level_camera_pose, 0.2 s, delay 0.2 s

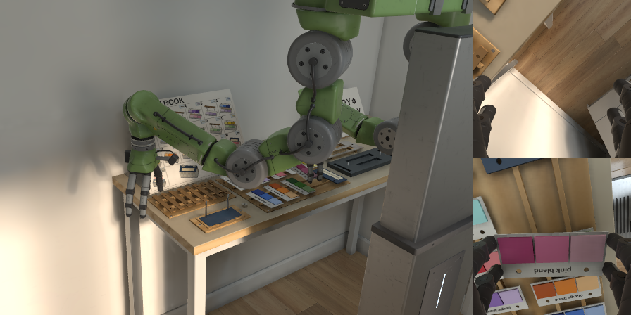R 254 648 1452, 0 100 1, 43 1 -90, 116, tips 18 -66 147, 18 66 147, -18 66 147, -18 -66 147. L -218 602 1120, 0 100 0, -15 0 -99, 126, tips 18 74 147, 18 -74 147, -18 -74 147, -18 74 147. Base. Camera 711, 2 39 92, 100 -4 0
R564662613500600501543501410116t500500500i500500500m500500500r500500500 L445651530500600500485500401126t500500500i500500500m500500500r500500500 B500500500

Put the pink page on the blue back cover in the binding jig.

R543659599500600500508500400101t500505501i500491502m500491502r500508503
